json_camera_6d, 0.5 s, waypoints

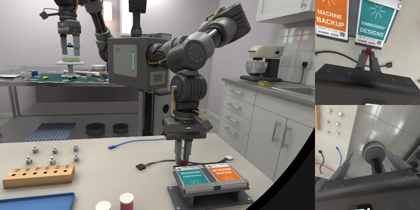R -365 -222 813, -4 96 26, -72 -21 66, 110. L 70 156 557, -4 96 27, -98 1 -20, 13. Camera 1148, 4 -96 -26
{"right": {"position": [-0.365, -0.222, 0.813], "rotation": [-0.695, 0.160, -0.701, -0.718, -0.208, 0.664], "gripper": 0.110}, "left": {"position": [0.070, 0.156, 0.557], "rotation": [0.195, 0.271, -0.943, -0.980, 0.011, -0.200], "gripper": 0.013}}

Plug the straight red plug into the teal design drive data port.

{"right": {"position": [-0.364, -0.221, 0.812], "rotation": [-0.695, 0.161, -0.701, -0.718, -0.209, 0.664], "gripper": 0.110}, "left": {"position": [0.073, 0.160, 0.545], "rotation": [0.188, 0.264, -0.946, -0.981, 0.007, -0.193], "gripper": 0.000}}
